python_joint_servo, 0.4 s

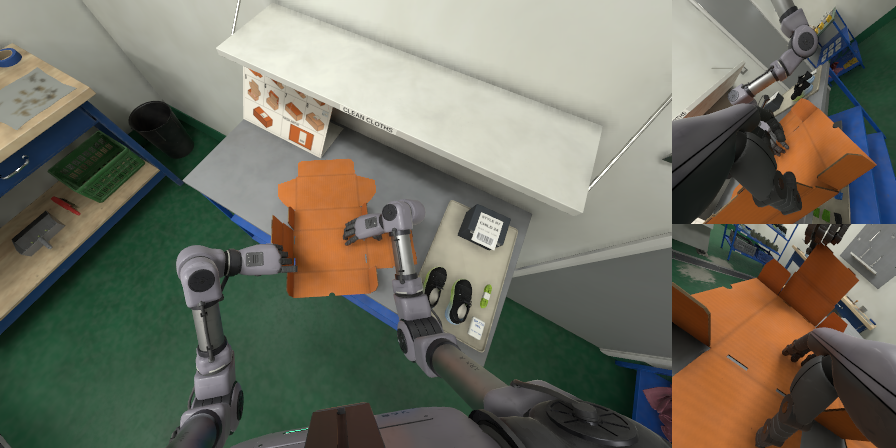R joints 10 -4 96 36 -100 -78, 440 -138 15, 1 3 -100, 7 100 3, 96, tips 15 -12 122, 26 106 124, 5 106 125, -16 106 121, -39 101 104. L joints -3 9 129 66 -102 -67, 357 125 139, 15 -30 -94, 10 95 -28, 27, tips 16 -17 108, 24 -75 109, 5 -44 74, -11 -40 66, -27 -38 60. Torso joints 551. Base. Head -8 69. Camera 216 -8 788, 36 -5 -93, -14 -99 0
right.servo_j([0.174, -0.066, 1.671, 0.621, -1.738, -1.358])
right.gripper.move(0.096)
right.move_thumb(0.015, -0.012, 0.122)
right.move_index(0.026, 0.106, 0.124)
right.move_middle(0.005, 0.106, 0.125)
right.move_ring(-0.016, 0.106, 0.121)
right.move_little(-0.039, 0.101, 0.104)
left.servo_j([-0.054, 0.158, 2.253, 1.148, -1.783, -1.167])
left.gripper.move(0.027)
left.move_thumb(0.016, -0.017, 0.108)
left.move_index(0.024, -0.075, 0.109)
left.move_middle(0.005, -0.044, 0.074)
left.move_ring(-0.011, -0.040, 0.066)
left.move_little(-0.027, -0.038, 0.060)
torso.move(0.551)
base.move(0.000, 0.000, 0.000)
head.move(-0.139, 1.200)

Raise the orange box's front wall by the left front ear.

right.servo_j([0.173, -0.086, 1.636, 0.565, -1.715, -1.368])
right.gripper.move(0.088)
right.move_thumb(0.014, -0.007, 0.123)
right.move_index(0.026, 0.106, 0.125)
right.move_middle(0.005, 0.097, 0.129)
right.move_little(-0.040, 0.102, 0.103)
left.servo_j([-0.267, 0.038, 2.276, 0.885, -1.761, -1.433])
left.move_little(-0.027, -0.037, 0.060)
torso.move(0.550)
